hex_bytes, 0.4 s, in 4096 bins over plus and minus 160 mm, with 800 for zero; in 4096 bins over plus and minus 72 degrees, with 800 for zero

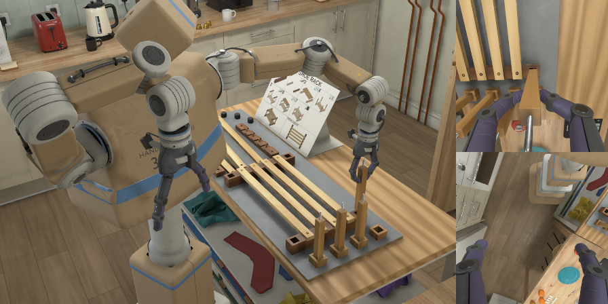R -122 635 828, 0 100 0, 60 0 80, 126, tips 0 -74 146, 0 74 147. L 382 965 1358, -2 100 0, 88 2 47, 15, tips 0 16 144, 0 -16 146. Base. Camera 1161, -3 53 85, 100 5 0

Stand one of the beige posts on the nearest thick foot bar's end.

8008008008008008000008008008008008008007FE7FD8418167FB7F2FFF80080680E800800800800800800
